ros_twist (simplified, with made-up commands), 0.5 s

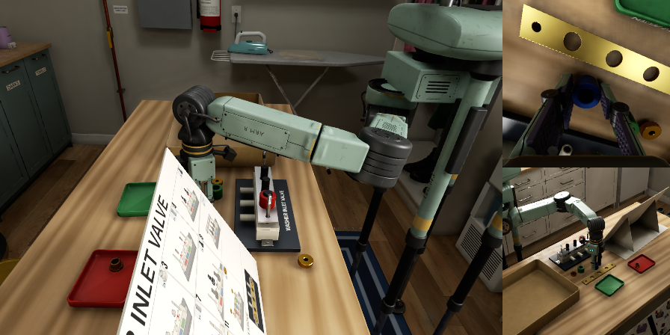R 725 238 906, 0 0 -100, 36 -93 0, 33. Base. Camera 638 844 1383, -4 -85 -52, -100 2 4

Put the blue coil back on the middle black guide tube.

twist: {linear: {x: -0.014, y: 0.000, z: 0.052}, angular: {x: 0.00, y: 0.00, z: 0.18}}
gripper: {position: 0.028}
cmd_vel: {linear: {x: 0.000, y: 0.000}, angular: {z: 0.000}}
